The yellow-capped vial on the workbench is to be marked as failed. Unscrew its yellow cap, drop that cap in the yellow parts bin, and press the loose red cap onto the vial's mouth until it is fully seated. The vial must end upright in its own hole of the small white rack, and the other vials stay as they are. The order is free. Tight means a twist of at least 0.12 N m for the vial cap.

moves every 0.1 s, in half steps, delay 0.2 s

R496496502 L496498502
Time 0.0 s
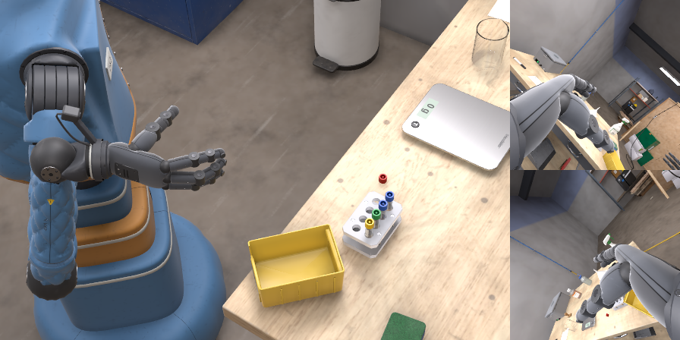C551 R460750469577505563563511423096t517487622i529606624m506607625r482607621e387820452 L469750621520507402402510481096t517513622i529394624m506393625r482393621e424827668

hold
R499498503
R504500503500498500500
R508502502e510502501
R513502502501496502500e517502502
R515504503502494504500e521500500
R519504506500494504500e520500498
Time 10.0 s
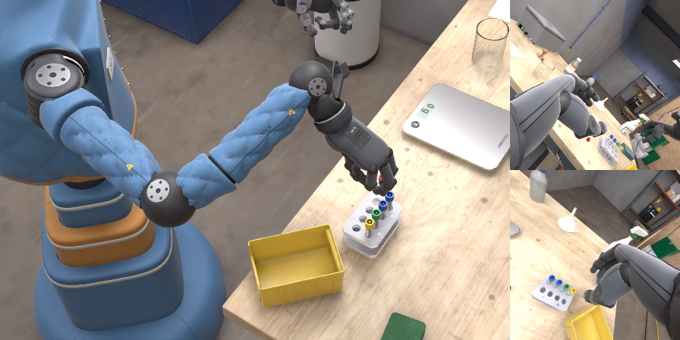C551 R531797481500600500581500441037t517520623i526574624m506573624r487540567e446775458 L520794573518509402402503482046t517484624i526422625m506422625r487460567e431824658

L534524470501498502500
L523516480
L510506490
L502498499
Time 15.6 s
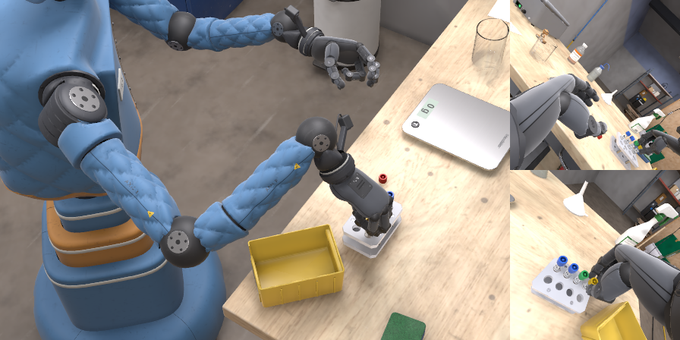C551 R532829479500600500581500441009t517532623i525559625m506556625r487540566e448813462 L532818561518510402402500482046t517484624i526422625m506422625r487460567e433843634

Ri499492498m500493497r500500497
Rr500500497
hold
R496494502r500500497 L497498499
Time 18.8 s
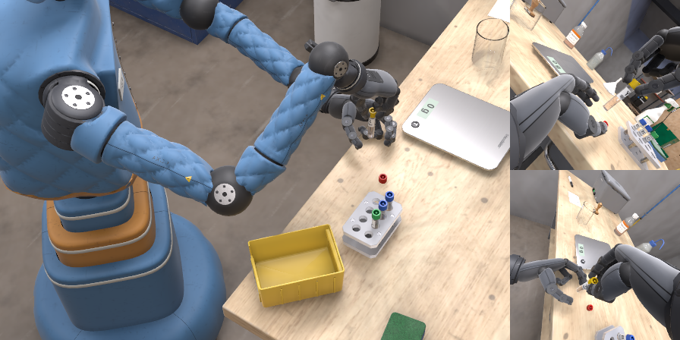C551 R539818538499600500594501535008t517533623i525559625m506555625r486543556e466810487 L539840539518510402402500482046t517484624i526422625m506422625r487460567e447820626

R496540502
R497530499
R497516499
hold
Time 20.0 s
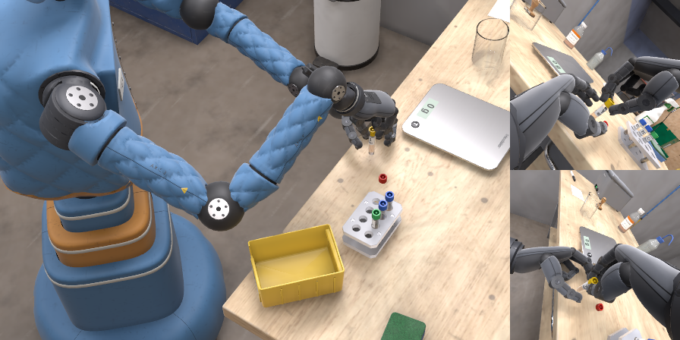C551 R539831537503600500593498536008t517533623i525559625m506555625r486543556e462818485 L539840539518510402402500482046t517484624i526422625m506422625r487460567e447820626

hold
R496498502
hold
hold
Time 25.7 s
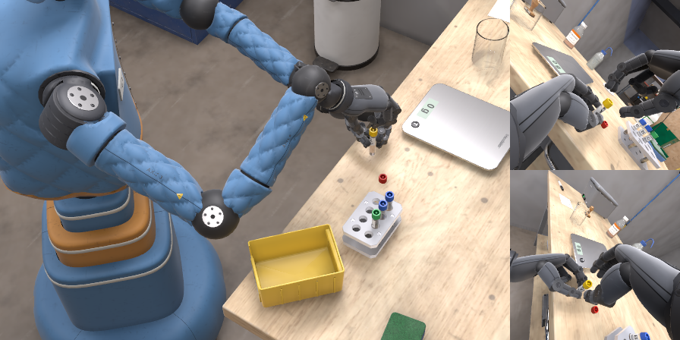C551 R538826537519598503594480526038t517520624i526574625m506574625r487540566e458821480 L539840539518510402402500482009t517467623i525441625m506441624r487458557e447820626

R485516501508516473500
R485516501506516474500
R485514501505514477500
R486512503505512479500
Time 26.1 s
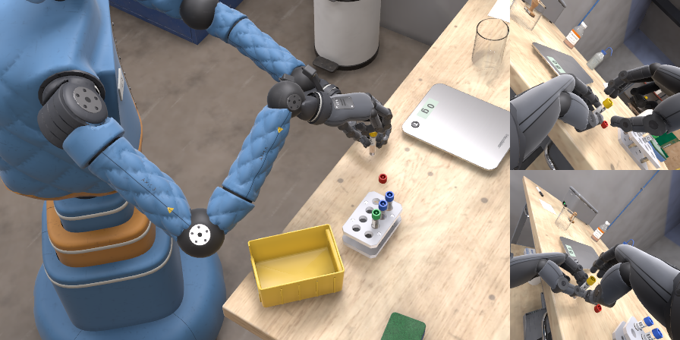C551 R536830537540591504591460513038t517520624i526574625m506574625r487540566e450830476 L539840539518510402402500482009t517467623i525441625m506441624r487458557e447820626

R489508501503510485500
R492506502501506490500i500499500
Ri500498500
hold
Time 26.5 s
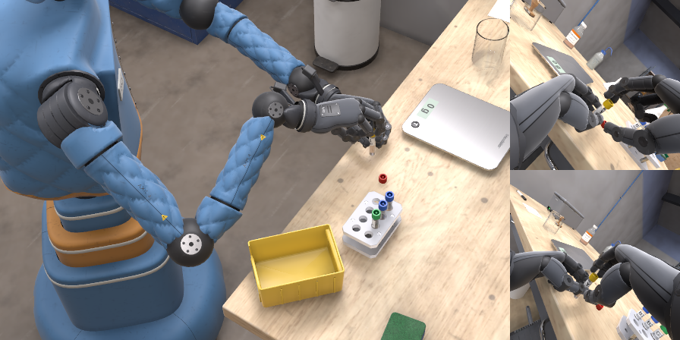C551 R534832537552586504585448506039t517520624i526575625m506574625r487540566e445835476 L539840539518510402402500482010t517467623i525442625m506441624r487458557e447820626

Ri500497500
hold
Ri500499500
Rt515506501i501507500m500504501r500500502
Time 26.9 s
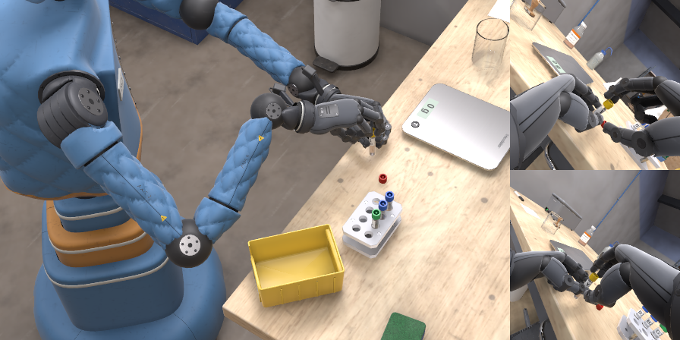C551 R534832537552585504585448505039t517520624i526575625m506574625r487540566e445835476 L539840539518510402402500482010t517467623i525442625m506441624r487458557e447820626

Rt541526493i503532496m500522503r500499516
R496500502t550547477i505549485m500547498r499526546 Lt502489497i500505498m500504499r500499499
Rt536563460i506553474m500560485r494576545 L492494498499500498500
Rt503572453i504532480m500546480r492596514 L484494484t500493498m500506498
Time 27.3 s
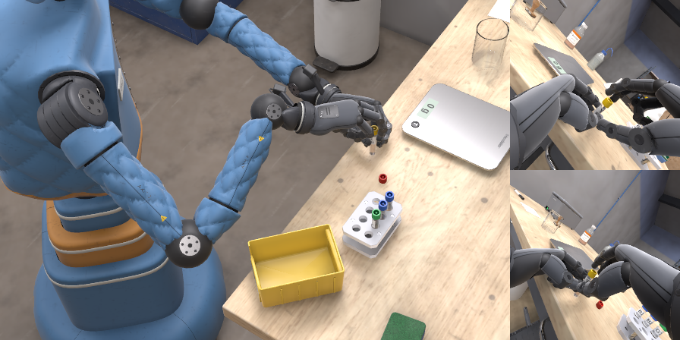C551 R534833536551586503586449506050t544527624i528597624m506590628r487539578e445835476 L540840540519510402402500481008t517465623i525440625m506441625r487458557e447820627

Rt482543471i501512490m500524484r493575481
Rt483519488i501506493m500510491
Rt493505497m500508492r499510490 Lt500491497i500501500m500506497
Rm500506494r500503497
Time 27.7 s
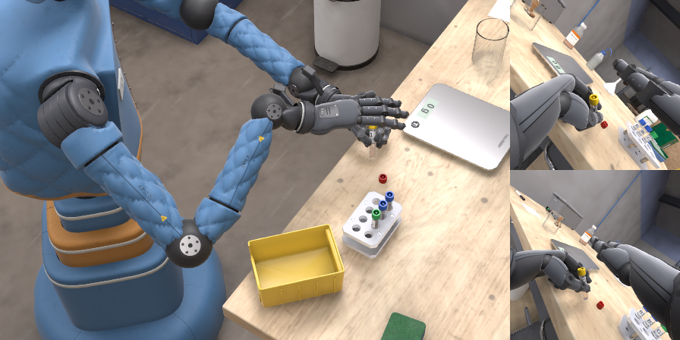C551 R534832537551586504586448506024t559602575i533639600m506647608r478641600e445835476 L539840539518510402402501482005t517464623i524444623m506441625r486457556e447821626

Rm500504496 Lt500495498i500499501m500505498
hold
Li500501500
hold
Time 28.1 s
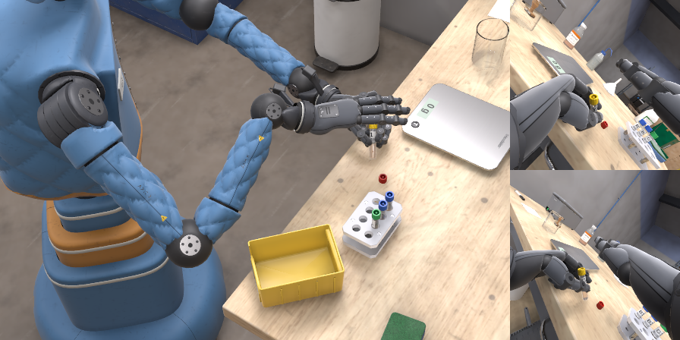C551 R534832537551586504585448506028t558603574i533642596m506653602r478644597e445835476 L539840539519510402402501481006t518464623i524443624m506441625r486457556e447821626

R497496499
R500496487
R503494469
R507490451e487480464 L493494499504500500500
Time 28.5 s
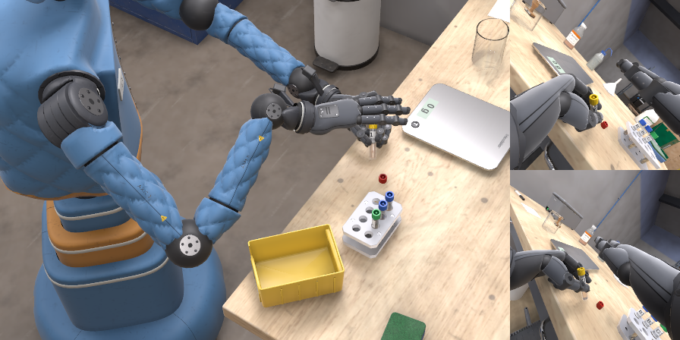C551 R534832536551586503585448506028t558603574i533642596m506653601r478644597e445835475 L539840539519510402402501481006t517464623i524443624m506441625r486457556e447821626

R508488439e483474457 L493490499511500499500
R508488434e479474457 L493488499515502499500
R509488436e479474461 L491488500519502497500
R508488439e479474466 L491488500521502497500
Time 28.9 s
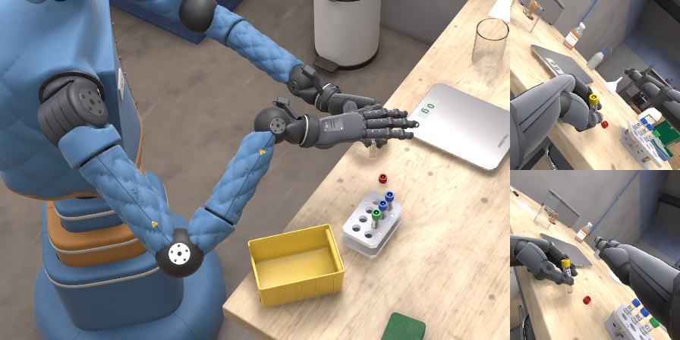C551 R536831525551586503586448506028t558603574i533642596m506653601r478644597e442831468 L539840538518515403402502482006t517464623i524443624m506441625r486457556e446823626

R507488442e480476468 L492490502526500497500
R507490451e484478475 L493486499528502496500e503494496
R503494464 L495490498528502496500e513480502
R502492478 L496488500527502495500e516470505
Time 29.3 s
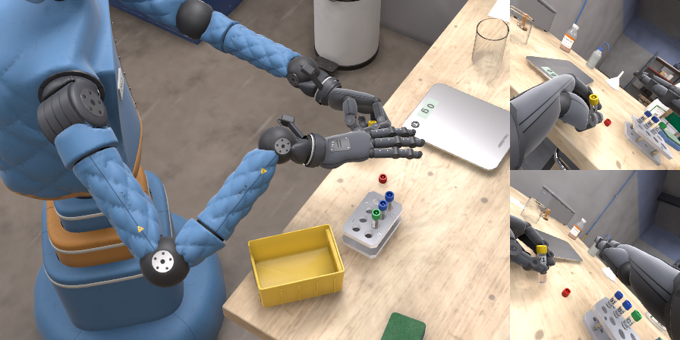C551 R539829510551586504586449506028t558603574i533642596m506653601r478644597e436824458 L539839538517534408402507484006t517464623i524443624m506441625r486457556e444826625

L495490498529500495500e516466505
R497496499 L495490498529500495500e519460501
L495494498528502496500e518460499
L495494498528502496500
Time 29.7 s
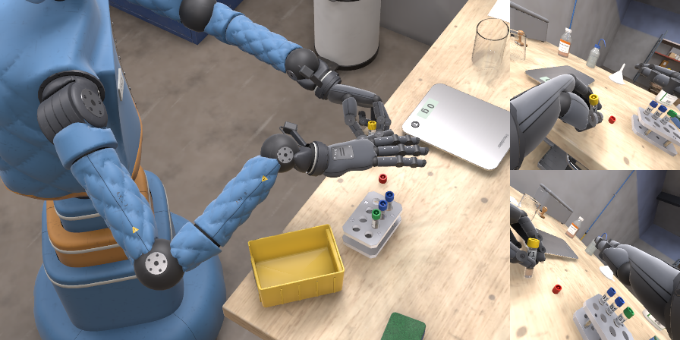C551 R539829507551586504586448506028t558603574i533642596m506653601r478644597e435823457 L539838537518553417402514487006t517464623i524443624m506441625r486457556e447819626

L494494497529502498500e515454490
L494494497526502497500
R496496502 L497494499523502497500t499494499e510456485
L495498498518502499500
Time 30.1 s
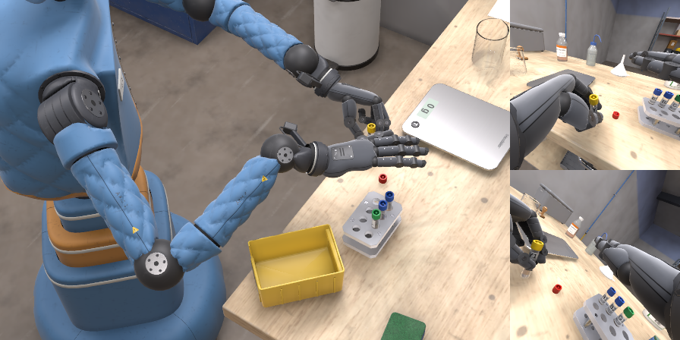C551 R539829507551586504585448506028t558603574i533642596m506653601r478644597e435823457 L538838537519567428402518492006t517464623i524443624m506441625r486457556e449813625

L496496500513502500500t499493498m500506497e503472485
L493500499508500498500
L496496502504500498500
hold
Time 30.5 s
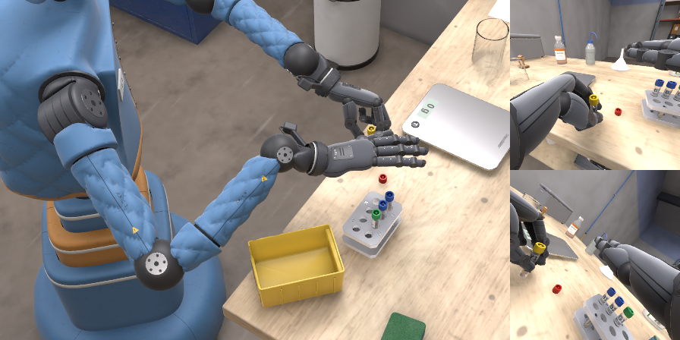C551 R539828507552586503585448506028t558603574i533642596m506653601r478644597e435823457 L538839537519575436402520495005t517464623i524443624m506441625r486457556e451806623

hold
hold
L494498501
L495502503498500501500
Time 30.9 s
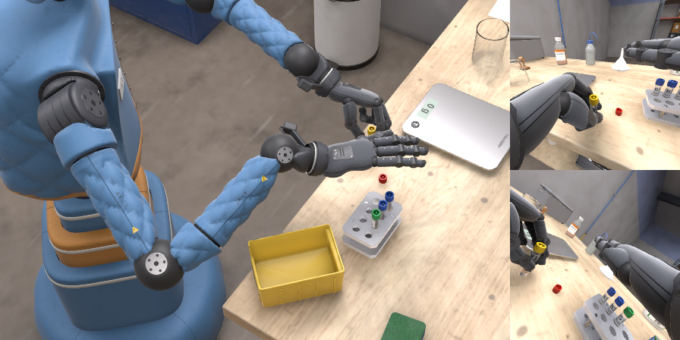C551 R539829507551586503586448506028t558603574i533642596m506653601r478644597e435823457 L538839537519575437402520495005t517464623i524443624m506441625r486457556e451805623

L497502504499500503500
L497502504
L496500500
L495502503498500501500
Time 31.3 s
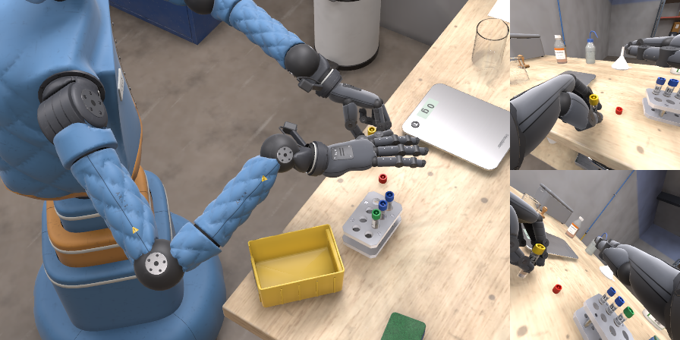C551 R539829507551586503586448506028t558603574i533642596m506653601r478644597e435823457 L539840537518575437402519495005t517464623i524443624m506441625r486457556e451806623

hold
hold
L496498502t500492497m500507497
hold
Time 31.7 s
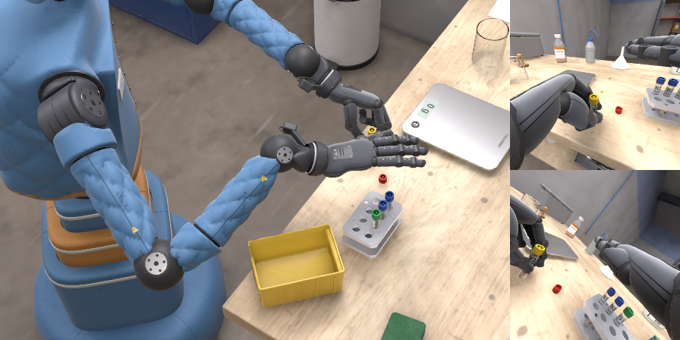C551 R539829507551586503585448506028t558603574i533642596m506653601r478644597e435823457 L538840537517575436402519495005t517463623i524443624m506440625r486457556e451806622

hold
Lt500494498m500505498
Lt500498500m500502500
Lt500501500i500499500m500499500
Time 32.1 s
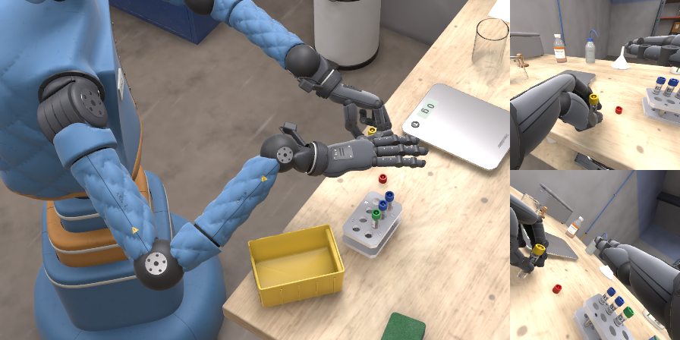C551 R539829507551586503586448506028t558603574i533642596m506653601r478644597e435823457 L539840537517575436402519495005t517463622i524443624m506441625r486457556e451806622

Lt500501500i500498500m500499500
Lt500502500i500497500m500498500
Lt500502500i500497500m500498500
Lt499506500i501493500m500495499r500501502
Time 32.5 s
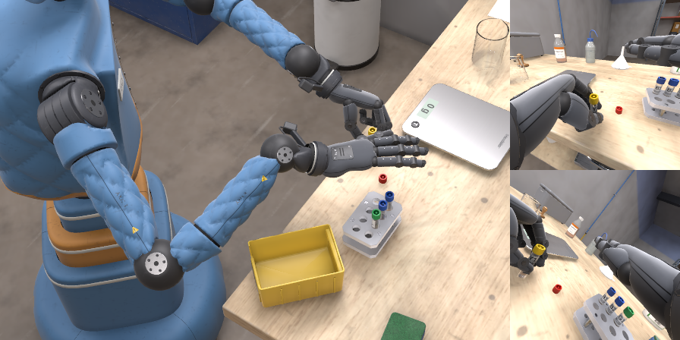C551 R539829507551586503586448506028t558603574i533642596m506653601r478644597e435823457 L539840537517575436402519495009t518465623i525441624m506439625r486457556e451806622

Lt499512500i501488500m500490499r500501505
Lt500516501i501485501m500486500r500501505
Li501489500r500501505
Lr500501505
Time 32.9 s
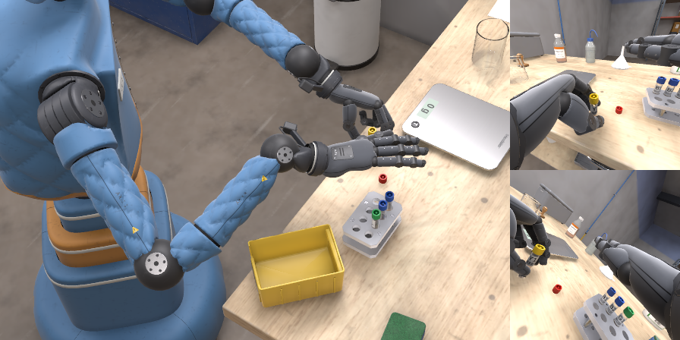C551 R539829507551586504585448506028t558603574i533642596m506653601r478644597e435823457 L539840537517575436402519495026t517474623i525432624m506431624r487458560e451806622

Lr500501504
Li500499500r500501503
hold
hold
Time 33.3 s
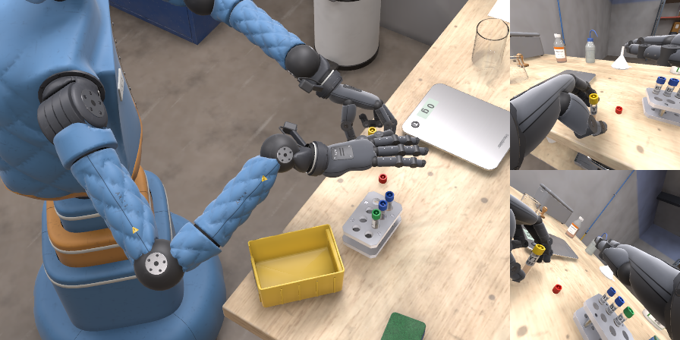C551 R539829507551586503585448506028t558603574i533642596m506653601r478644597e435823457 L539840537517575436402519495044t517483624i526423624m506423625r487460566e451806622

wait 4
L495498503
hold
hold
L495496503
hold
L496496505494498501500e501496502
L497496506488498502500e502498508
L498496508480498502500
L495500507474498503500e500518516
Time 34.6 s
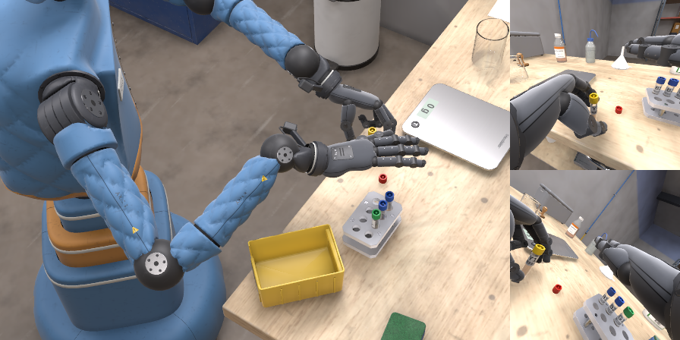C551 R539829507551586503585448506028t558603574i533642596m506653601r478644597e435823457 L538840537517573434402518494044t517484624i526423624m506423625r487460567e451806624

L495500507470498503500e497526515
L496500509468498504500e491538512
L496500509468498504500
L498500508467498502500
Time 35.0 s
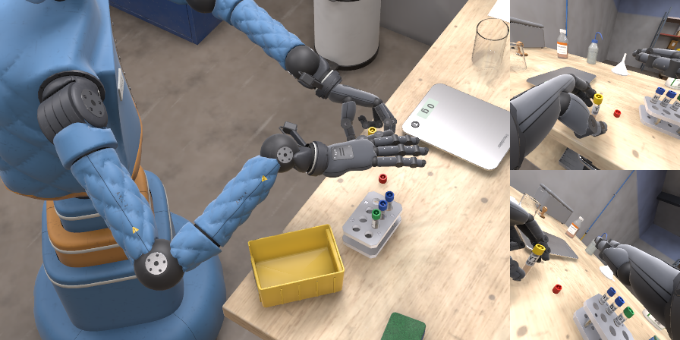C551 R539829507551586504585448506028t558603574i533642596m506653601r478644597e435823457 L539840538517559421402514489044t517484624i526423624m506423625r487460567e450812628

L497500506467498502500
R496498505 L497500506467496502500
R494500522 L495500507467496502500
R491502541 L494500506468498504500
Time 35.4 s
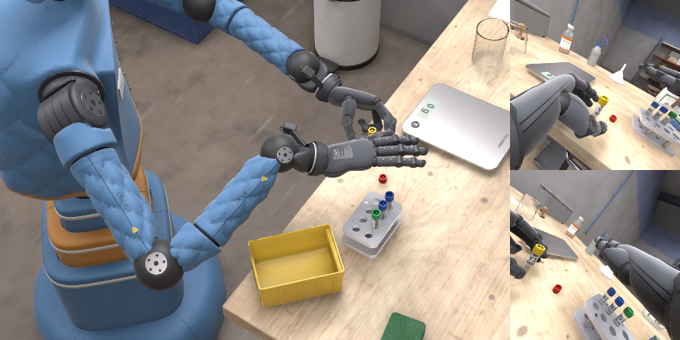C551 R539829507551586504586448506028t558603574i533642596m506653601r478644597e435823457 L539840538517542411401509486044t517484624i526423624m506423625r487460567e448818629

R489502559 L496498505471498505500
R485502569 L496498505476498502500
R485506572 L496498505482498501500
R485506572 L495498503489500501500
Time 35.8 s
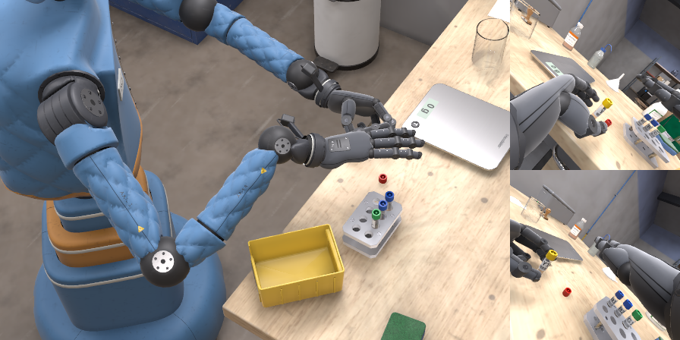C551 R538830515551586504586448506028t558603574i533642596m506653601r478644597e437827461 L539840539518520404402502482044t517484624i526423624m506423625r487460567e446823628

R486512567 L494498501494500501500
R488520557
R491530541e505520527
R492534527
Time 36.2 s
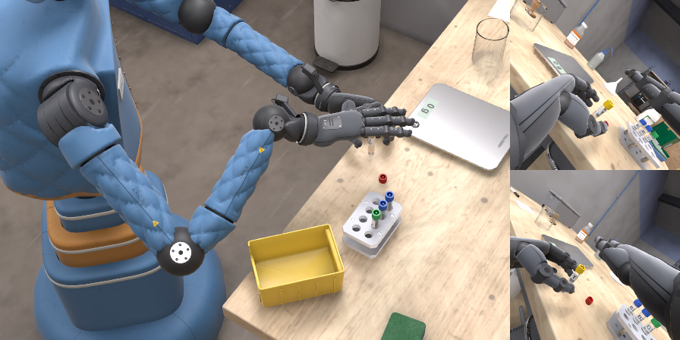C551 R535833532551586503585448506028t558603574i533642596m506653601r478644597e443835473 L539840539518510402402500481044t517484624i526423624m506423625r487460567e445824627

R494534515
R497528511
R497516506
hold
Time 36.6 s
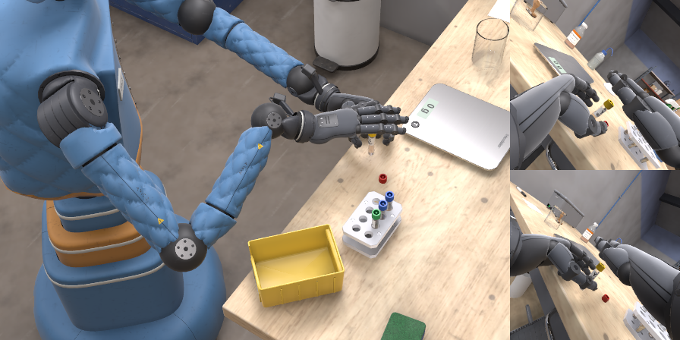C551 R534840537551586503586449506028t558603574i533642596m506653601r478644597e442838475 L539840539519511402402500481044t517484624i526423624m506423625r487460567e445824626

R498496501
hold
hold
hold
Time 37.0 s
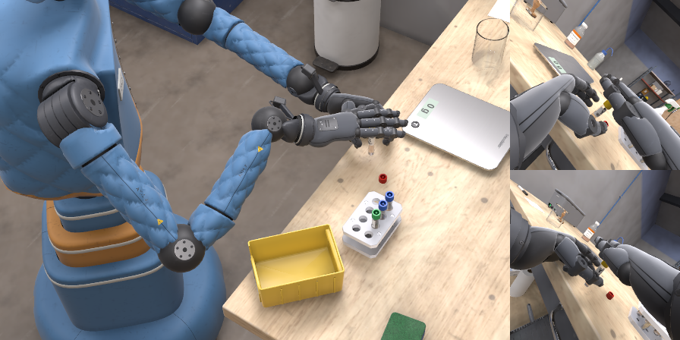C551 R534842537551586503586448506028t558603574i533642596m506653601r478644597e441839476 L539840539519511402402500481044t517484624i526423624m506423625r487460567e445824626

hold
R498494501
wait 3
R496512500500502500500
R496528500
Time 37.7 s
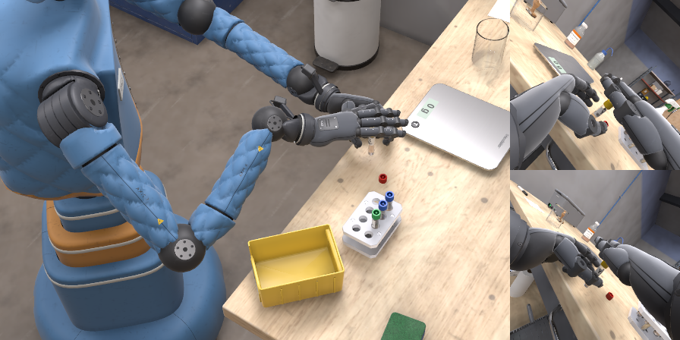C551 R534842537551586503586448506028t558603574i533642596m506653601r478644597e442839476 L539840539519511402402500481044t517484624i526423624m506423625r487460567e445824626

R496528502 L494496501
R496520502
hold
R496500502
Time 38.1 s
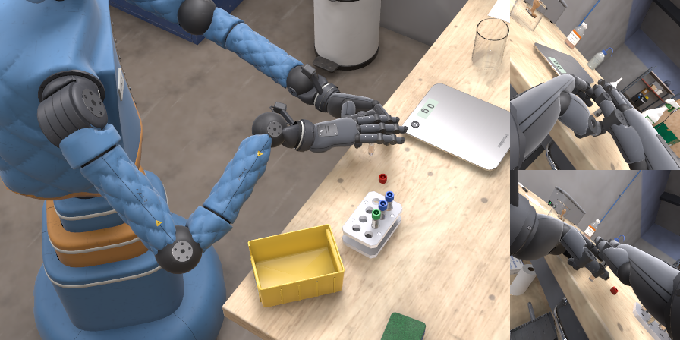C551 R534847537551586503586449505028t558603574i533642596m506653601r478644597e440840476 L539840539519511402402500481044t517484624i526423624m506423625r487460567e445824626

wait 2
R498500501
R498506501
R498510501
R498512501i500499501
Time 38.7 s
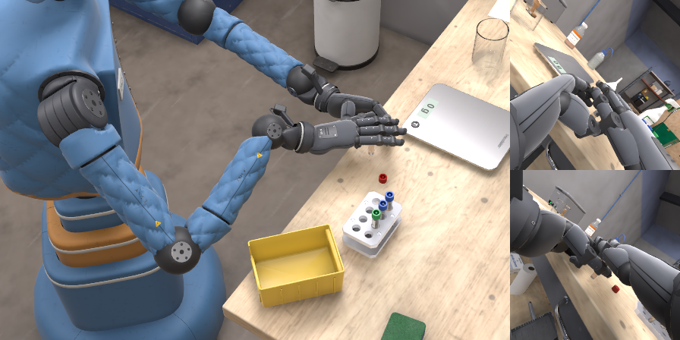C551 R534848537551586503586448505028t558603574i533642596m506653601r478644597e439841476 L539840539519511402402500481044t517484624i526423624m506423625r487460567e445824626

R498514501i500499502
R498516501
Rm500498502
hold
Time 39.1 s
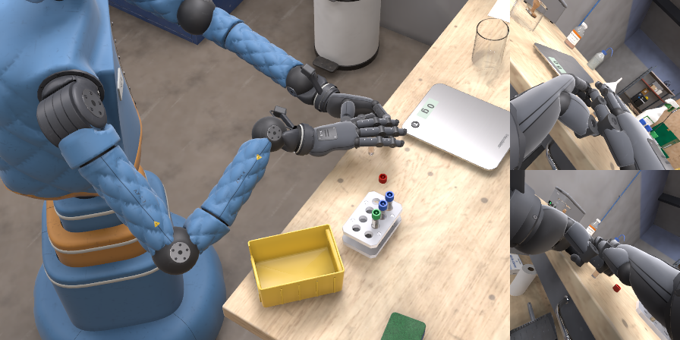C551 R534849537553585503585447505030t558603574i534644595m506654600r478644597e438842476 L539840539519511402402500481044t517484624i526423624m506423625r487460567e445824626

R498516501 L498496501
Rm500498502
Ri500497504m500498503
R496518500i499496505m500498503
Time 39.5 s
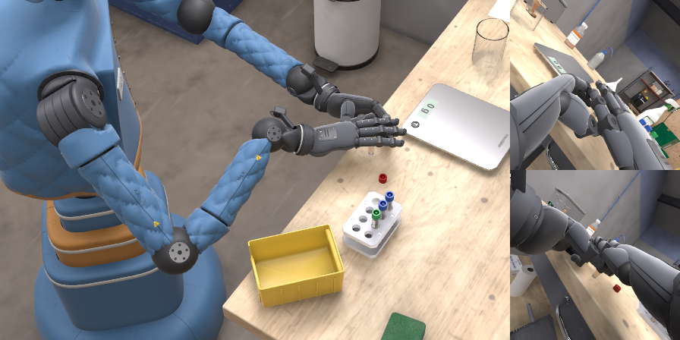C551 R534849537553585504585447505030t558603574i534645594m506653601r478644597e438842476 L539840539519511402402500481044t517484624i526423624m506423625r487460567e445824626

hold
Ri499495505
Ri500496504
Ri500497504
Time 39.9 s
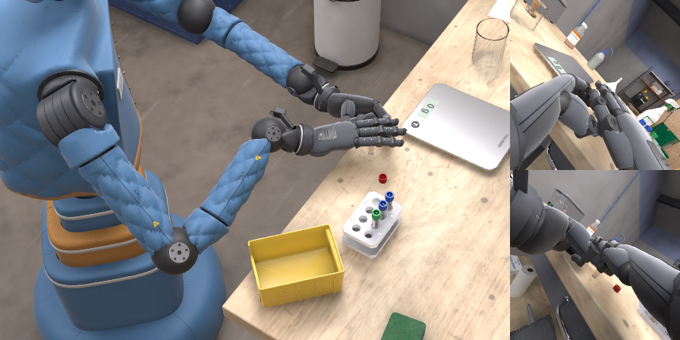C551 R534849537553584504584446505029t558603574i533644595m506654601r478644597e438842476 L539840539519511402402500481044t517484624i526423624m506423625r487460567e445824626

Ri500497504
Ri500497503 Lt500494500i500505500m500505500
Ri500497503
Lt500495500i500504500m500505500
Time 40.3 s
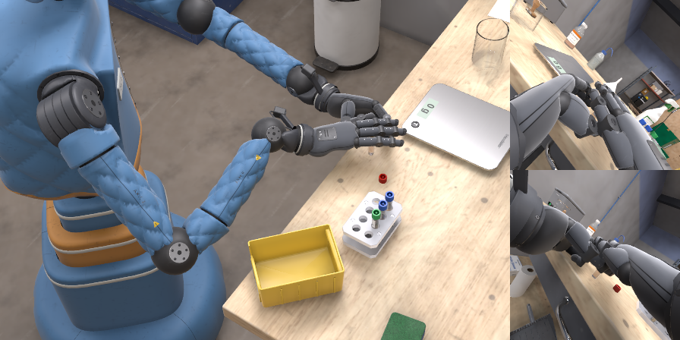C551 R534849537553584504584446505029t558603574i533643596m506653601r478644597e438842476 L539840539519511402402500481044t517484624i526423624m506423625r487460567e445824626

Rm500497504 Lt500495500i500504500m500505500
Lt500496500i500504500m500505500
Lt500495500i500504500m500505500
Rm500497504 Lt500495500i500504500m500505500
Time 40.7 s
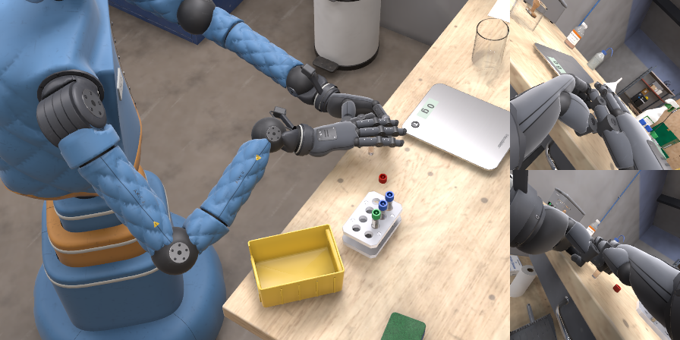C551 R534849537553584504584446505029t558603574i533642597m506654600r478644597e438842476 L539840539519511402402500481030t517476624i526430624m506430625r487460567e445824626

Lt500495500i500504500m500505500
Ri500499502m500497504 Lt500495500i500504500m500505500
Lt499495500i500504500m500505500
Rm500495505 Lt499495500i500504500m500505500
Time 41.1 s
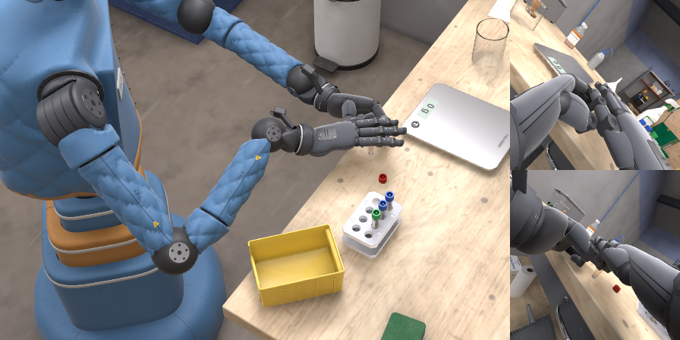C551 R534849537554584504584446505029t558603574i533642597m506656598r478644597e438842476 L539840539519511402402500481020t517471624i525434624m506436625r487460567e445824626

Rm500495505 Lt500500499i500504500m500505500
Li500505500m500501499
Rm500496504 Li500505500m500500499
R497518499m500495504 Li500505500
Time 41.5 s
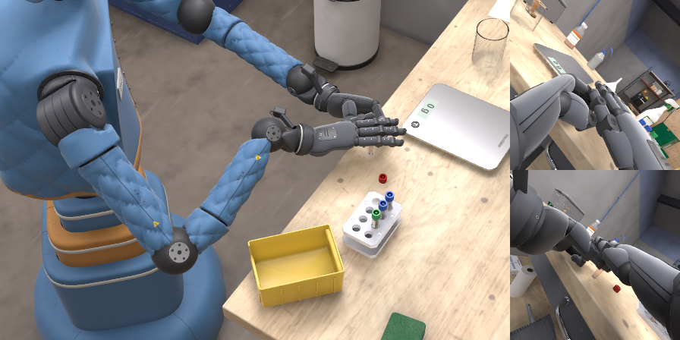C551 R534849537553584504584446505029t558603574i533644596m506653602r478644597e438842476 L539840539519511402402500481012t517469624i525439625m506441625r487460567e445824626

Ri499496504m500495505 Lt500497499i500501499m500502499
Lt501493499i500502499m500504499r500500498
Ri500497502 Lt501489497i500504498m500506498r500500497
Ri500499501 Li500505498r500500497
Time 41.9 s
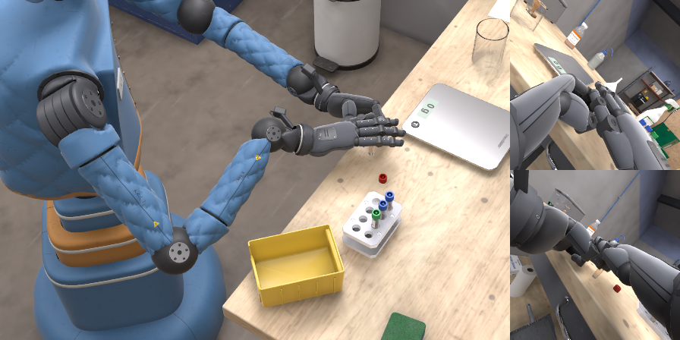C551 R534849537553584504584446505027t558603574i533643596m506649604r478644597e438842476 L539840539519511402402500481012t517469623i524442625m506441624r487460567e445824626

Ri500498501m500498503 Lr500500497
Ri500498502 Lt501491498r500500497
Lr500500497
Rm500498503 Lr500500497
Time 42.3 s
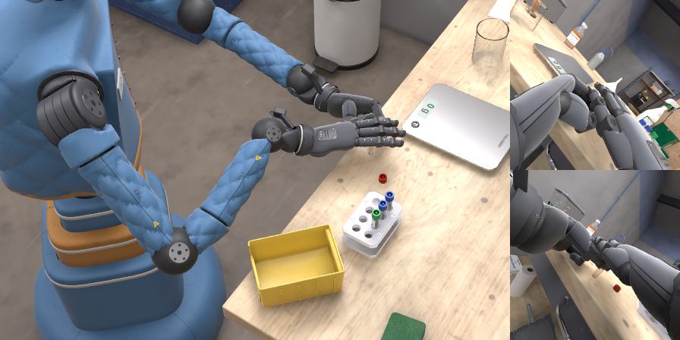C551 R534849537553585503584447505027t558603574i533641597m506651603r478644597e438842476 L539840539519511402402500481009t517467623i525442624m506442624r487460563e445824626

Ri500499502
Rm500498503 Lr500499498
hold
Ri500500501
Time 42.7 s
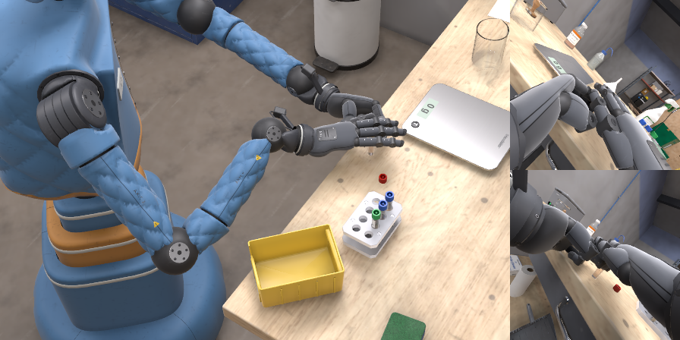C551 R534849537553584503584446505028t558603574i533641598m506654601r478644597e438842476 L539840539519511402402500481009t517468623i525442624m506442624r487460559e445824626

Ri500501500 Lr500499498
hold
Ri500498503 L498498501
hold
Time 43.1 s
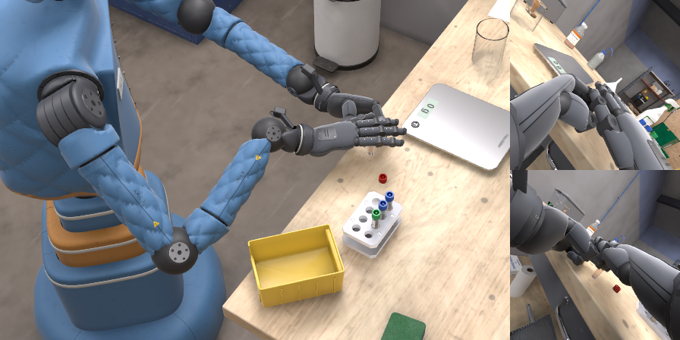C551 R534849537554584503584446505030t558603574i533644596m506654600r478644597e438842476 L539840539519511402402500481009t517468623i525442624m506442624r487459558e445824626

R498526501i499497503
R498532501
R497536499i500499501
R496540500
